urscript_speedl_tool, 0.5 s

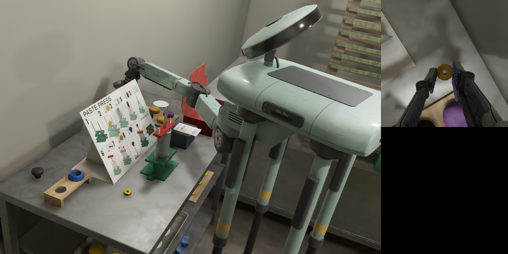R -241 816 1642, -23 96 -17, -62 -1 79, 28. Base. Camera 1654, 6 46 88, 99 -13 0

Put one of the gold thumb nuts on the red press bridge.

speedl(in_tool([-0.055, -0.105, -0.184, 0.00, 0.00, 0.00]), a=5)
rq_move(206)
set_base([0.000, 0.000, 0.000])
